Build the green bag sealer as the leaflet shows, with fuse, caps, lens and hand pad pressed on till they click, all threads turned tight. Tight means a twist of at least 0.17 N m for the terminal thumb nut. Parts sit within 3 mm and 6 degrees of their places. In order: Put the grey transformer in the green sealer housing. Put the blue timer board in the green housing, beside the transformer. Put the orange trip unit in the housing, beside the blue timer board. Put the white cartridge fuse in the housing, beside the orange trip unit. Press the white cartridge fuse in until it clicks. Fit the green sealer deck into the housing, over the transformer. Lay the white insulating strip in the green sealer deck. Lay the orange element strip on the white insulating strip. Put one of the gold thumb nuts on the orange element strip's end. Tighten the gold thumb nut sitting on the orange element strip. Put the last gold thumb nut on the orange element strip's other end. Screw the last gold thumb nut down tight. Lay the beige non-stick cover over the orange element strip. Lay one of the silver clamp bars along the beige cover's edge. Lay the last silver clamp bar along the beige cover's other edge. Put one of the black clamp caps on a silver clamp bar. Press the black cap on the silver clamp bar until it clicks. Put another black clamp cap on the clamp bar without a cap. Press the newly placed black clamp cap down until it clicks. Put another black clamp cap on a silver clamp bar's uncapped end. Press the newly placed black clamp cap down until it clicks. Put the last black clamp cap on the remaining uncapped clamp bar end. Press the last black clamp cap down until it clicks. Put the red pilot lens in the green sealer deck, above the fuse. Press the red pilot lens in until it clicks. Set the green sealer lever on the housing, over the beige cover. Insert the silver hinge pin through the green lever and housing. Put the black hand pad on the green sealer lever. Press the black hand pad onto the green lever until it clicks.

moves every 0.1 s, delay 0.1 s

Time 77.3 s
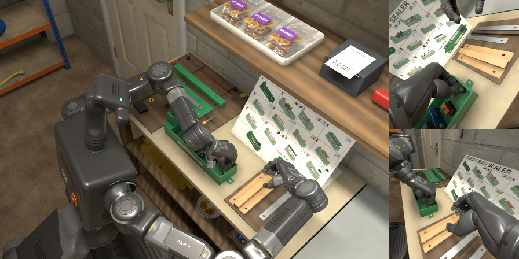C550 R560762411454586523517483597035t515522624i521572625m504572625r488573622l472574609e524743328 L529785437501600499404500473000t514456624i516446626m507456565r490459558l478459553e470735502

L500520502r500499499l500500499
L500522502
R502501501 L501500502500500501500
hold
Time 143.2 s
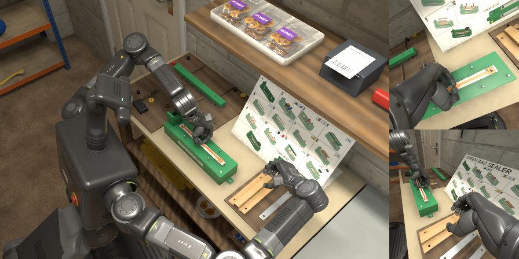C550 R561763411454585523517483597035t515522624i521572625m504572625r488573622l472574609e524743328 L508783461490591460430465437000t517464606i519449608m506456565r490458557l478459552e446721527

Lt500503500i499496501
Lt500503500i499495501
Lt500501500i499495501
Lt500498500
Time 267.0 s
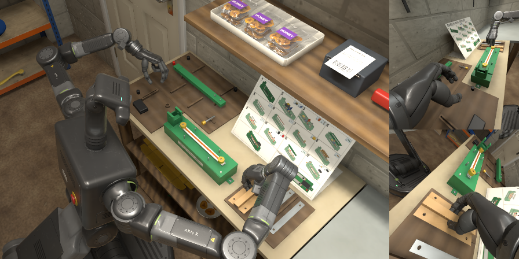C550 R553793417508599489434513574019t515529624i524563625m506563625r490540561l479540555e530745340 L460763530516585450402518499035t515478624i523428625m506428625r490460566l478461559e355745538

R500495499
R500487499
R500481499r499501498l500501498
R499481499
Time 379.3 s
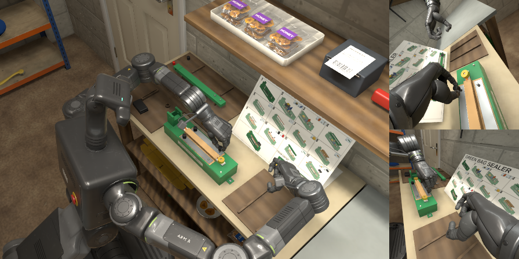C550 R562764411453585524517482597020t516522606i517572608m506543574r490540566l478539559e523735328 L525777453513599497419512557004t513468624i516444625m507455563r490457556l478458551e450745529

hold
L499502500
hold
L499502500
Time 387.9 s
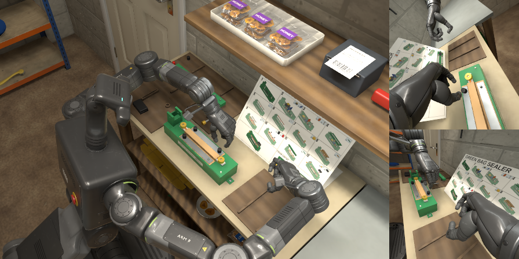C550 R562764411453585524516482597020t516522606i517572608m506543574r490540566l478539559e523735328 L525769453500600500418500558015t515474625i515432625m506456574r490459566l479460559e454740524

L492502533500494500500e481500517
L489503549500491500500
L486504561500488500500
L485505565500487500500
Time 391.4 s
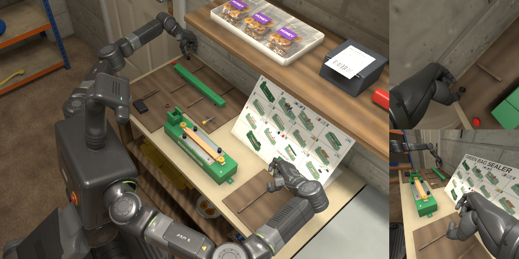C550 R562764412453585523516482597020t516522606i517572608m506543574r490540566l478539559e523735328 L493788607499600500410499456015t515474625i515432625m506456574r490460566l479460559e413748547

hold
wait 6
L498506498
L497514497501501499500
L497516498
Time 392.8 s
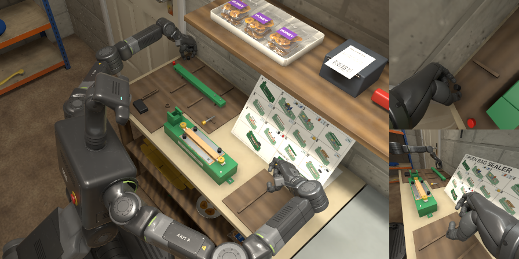C550 R561764412453585523516482597020t516522606i517572608m506543574r490540566l478539559e523735328 L492795606500600500410500457015t515474625i515432625m506456574r490460566l479460559e411751547

hold
Lt500496500i500503500
Lt500494500i500505500
hold
Lt500493499i500505500
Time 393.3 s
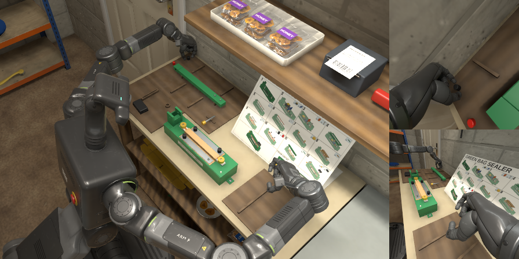C550 R561764412453585523516482597020t516522606i517572608m506543574r490540566l478539559e523735328 L492795606500600500410500457013t515474625i515434626m506456574r490460566l479460559e411751547

Lt500493499i500505500
Lt500493499i500505500
Li501506500
Lt500499499i500503499
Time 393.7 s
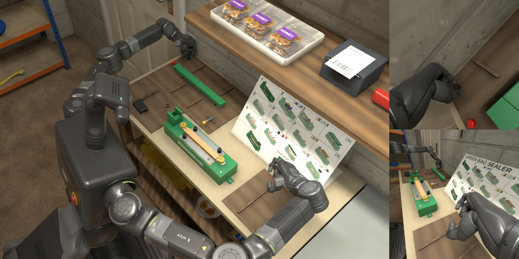C550 R562764412453585523516482597020t516522606i517572608m506543574r490540566l478539559e523735328 L493795606500600500410500457005t515467624i515439626m506456574r490460566l479460559e411751547

Lt500494498i501507497m500500498r500500498l500500499
Lt501490497i502511496m500500497r500500497l500500497
Lt501489497i502511496l501500497
Lm500500497r500500497
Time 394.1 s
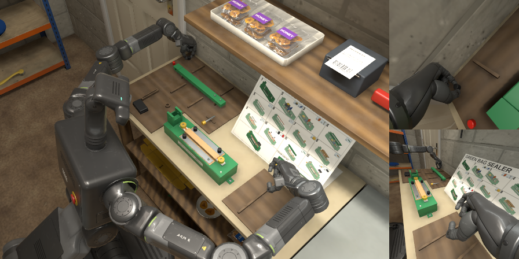C550 R562764412453585523516482597020t516522606i517572608m506543574r490540566l478539559e523735328 L493795606500600501410500457003t515467624i516441625m506456573r490460564l478460558e411751547

Lm500500497r500500497l501499498
Lm500500497l500499498
Lt500496499i500503499m500500497r500500497l500500498
Lt500497499i500503499m500500497l500500498
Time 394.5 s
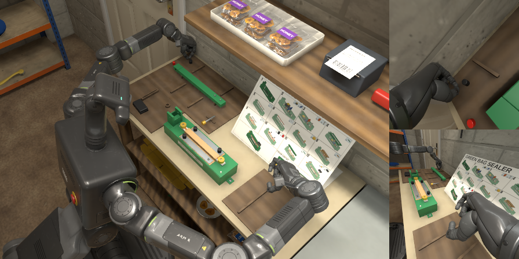C550 R562764412453585523516482597020t516522606i517572608m506543574r490540566l478539559e523735328 L493795606500600500410500457000t516460622i517448623m506456570r490460561l479460555e411751547

Lt499502502i499497503m500500506r500500506l500501505
Lt499501502
Lt500500502i500499502m500500506
L499496499t500497500i500503500
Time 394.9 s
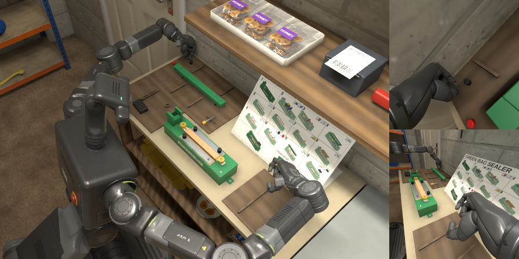C550 R561764412453585523516482597020t516522606i517572608m506543574r490540566l478539559e523735328 L493795606500600500410500457000t515461624i516447625m506456573r490460565l479461558e411751547

L499489500t500499500i500501500
L499480500t500501500i500500499
L499472499t500506500i499493500
L499475499499499500500t500511500i499487500
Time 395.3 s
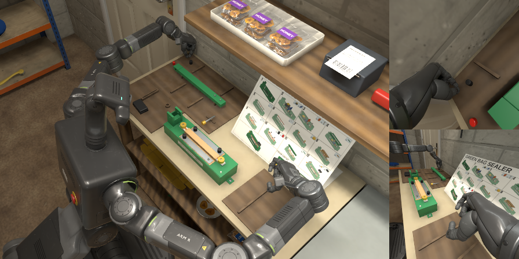C550 R562764412453585523516482597020t516522606i517572608m506543574r490540566l478539559e523735328 L492792607500600500410500457000t515461625i516447625m506456574r490460566l479461559e411749547

L500486499t500512500i499486501
L500499499t500509500i499491500
L499506500
L499507500
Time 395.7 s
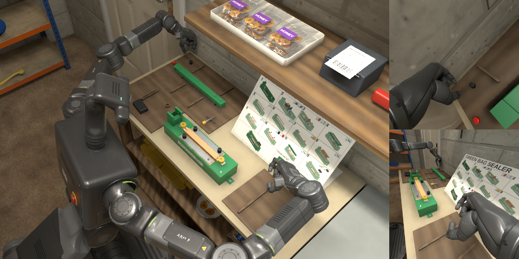C550 R562764411453585524517482597020t516522606i517572608m506543574r490540566l478539559e523735328 L493786606500600499410500456012t515473625i515434626m506456574r490460566l479461559e412747547

L498505500
L499502499
hold
hold
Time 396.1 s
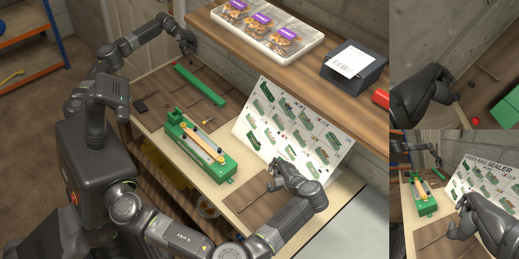C550 R561764412453585523516482597020t516522606i517572608m506543574r490540566l478539559e523735328 L493788607500600499410500456014t515474625i515433625m506456574r490460566l479461559e412748547

hold
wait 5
L499491499
L499483499
L498479500
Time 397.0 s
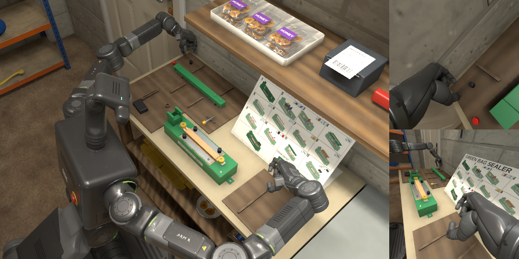C550 R562764412453585523516482597020t516522606i517572608m506543574r490540566l478539559e523735328 L493787606500600499410500456015t515474625i515433625m506456574r490460566l479461559e412748547

L496482501500497500500
L491489505500490500500
L485497508501484500500
L484507509501483500500
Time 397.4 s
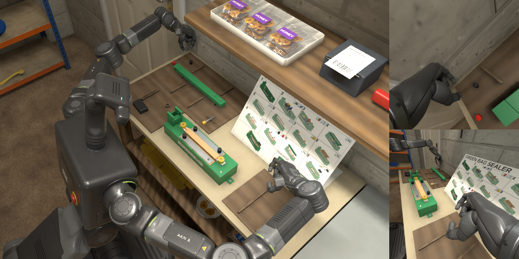C550 R562764412453585523516482597020t516522606i517572608m506543574r490540566l478539559e523735328 L491781607500600499413500452015t515474625i515433625m506456574r490460566l479461559e411745547

L487514506500486500500
L494516503500492500500
L497514501
L499508499e499501500
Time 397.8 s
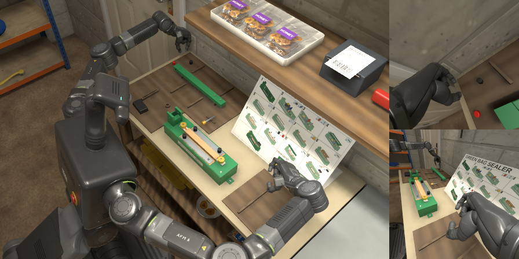C550 R561764412453585523516482597020t516522606i517572608m506543574r490540566l478539559e523735328 L486787610500600500424500435015t515474625i515433625m506456574r490460566l479461559e406747548

L499503499e500498500
hold
hold
hold
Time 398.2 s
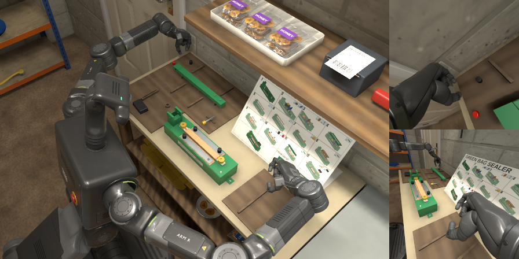C550 R561764412453585523516482597020t516522606i517572608m506543574r490540566l478539559e523735328 L486788610500600500424500436015t515474625i515433625m506456574r490460566l479461559e405747548

hold
L500499499500499500500
hold
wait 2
L504496493500504500500
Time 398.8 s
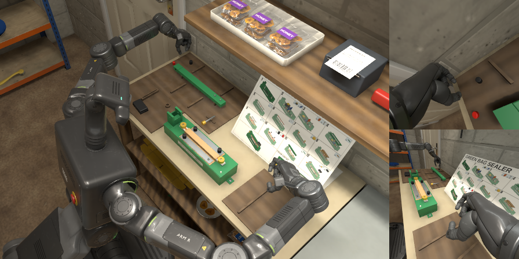C550 R562764412453585523516482597020t516522606i517572608m506543574r490540566l478539559e523735328 L486788610500600500424500435015t515474625i515433625m506456574r490460566l479461559e405747548

L510492486500509500500
L517488477500514500500
L521487472500516500500
L518492475500514499500
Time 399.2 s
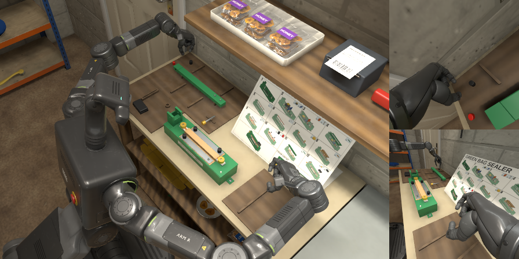C550 R561764412453585523516482597020t516522606i517572608m506543574r490540566l478539559e523735328 L490786606500600500418500443015t515474625i515433625m506456574r490460566l479461559e406747548

L512499483500510499500
L505507491500505500500
L502511496
L499509499
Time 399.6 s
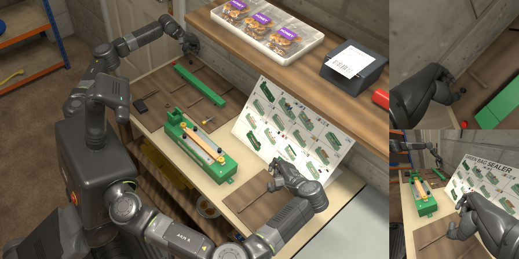C550 R562764412453585523516482597020t516522606i517572608m506543574r490540566l478539559e523735328 L496786598500600500410500457015t515474625i515433625m506456574r490460566l479461559e408748548

L499504500
L499500500
hold
hold
hold
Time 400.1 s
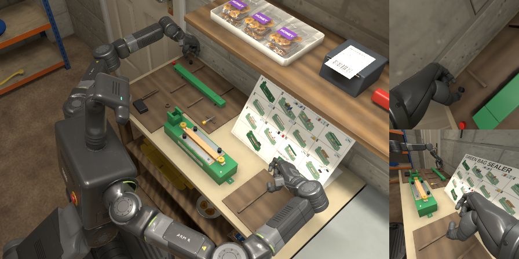C550 R562764412453585523516482597020t516522606i517572608m506543574r490540566l478539559e523735328 L496788598500600500410500456015t515474625i515433625m506456574r490460566l479461559e408749548

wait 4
L499507500
L498514500
L498517500
L498513500
L499507499
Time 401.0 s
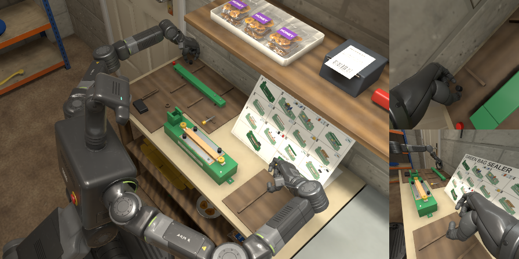C550 R562764412453585523516482597020t516522606i517572608m506543574r490540566l478539559e523735328 L496793598500600500410500456015t515474625i515433625m506456574r490460566l479461559e408751548

L499503499
L499501499500501500500
hold
hold
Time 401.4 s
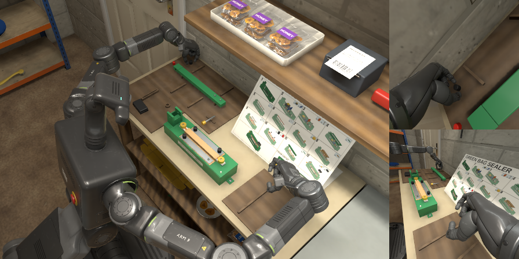C550 R561764411453585524516482597020t516522606i517572608m506543574r490540566l478539559e523735328 L496795598500600500410500457014t515474624i515433625m506456574r490460566l479461559e408752548

Lt500497500i500502500
Lt500494500i500505500
hold
Lt501493500i501506500
L500501500t501493499i501505500
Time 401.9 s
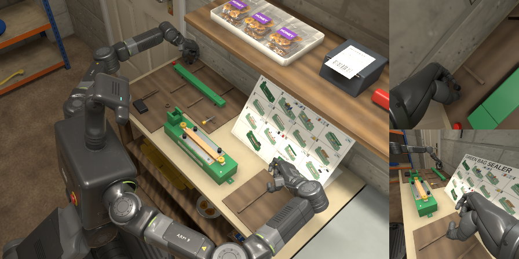C550 R561764411453585524516482597020t516522606i517572608m506543574r490540566l478539559e523735328 L496795598500600500410500457011t514473625i515436625m506456574r490460566l479461559e408752548

Lt501492499i501505500
Lt500492499i500505500
Li500505500
Lt500495499i500504499r500500499
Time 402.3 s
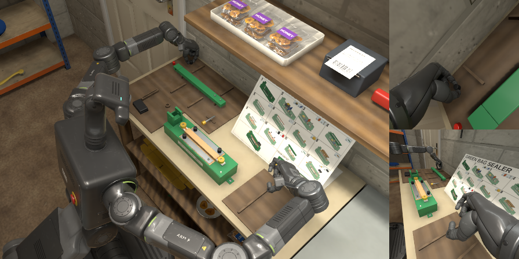C550 R562764412453585523516482597020t516522606i517572608m506543574r490540566l478539559e523735328 L496795598500600500410500457004t515468625i516441626m506456574r490460566l479461559e408752548

Lt501491497i501507497m500500497r500500497l500500498
Lt502487495i502511495l501500497
Lm500500497r500500497
Lt502486496i502511496m500500497r500500497l501499498
